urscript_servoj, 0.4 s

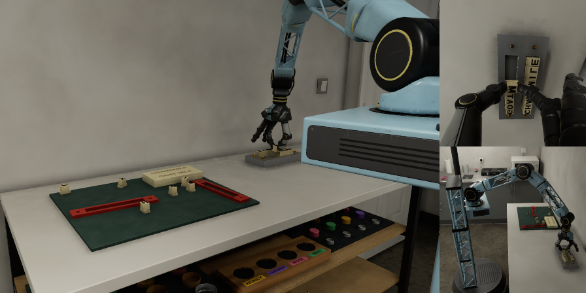R joints 32 59 -14 77 18 44 -41, 688 -521 84, 4 -1 -100, 98 -19 5, 18, tips 0 -23 176, 30 109 169, 0 18 178, -30 100 174. Torso joints 665. Base. Camera -106 765 395, 64 -74 -21, -75 -66 2
servoj([0.5575, 1.0245, -0.2370, 1.3404, 0.3179, 0.7706, -0.7147])
rq_move(226)
set_thumb([0.000, -0.023, 0.176])
set_index([0.030, 0.109, 0.169])
set_middle([0.000, 0.018, 0.178])
set_ring([-0.030, 0.100, 0.174])
set_torso([0.665])
set_base([0.000, 0.000, 0.0000])

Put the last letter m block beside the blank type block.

servoj([0.5593, 1.0403, -0.2330, 1.3391, 0.3200, 0.7532, -0.7144])
rq_move(251)
set_thumb([0.000, -0.018, 0.174])
set_index([0.030, 0.112, 0.168])
set_middle([0.000, 0.010, 0.175])
set_base([0.000, 0.000, -0.0002])
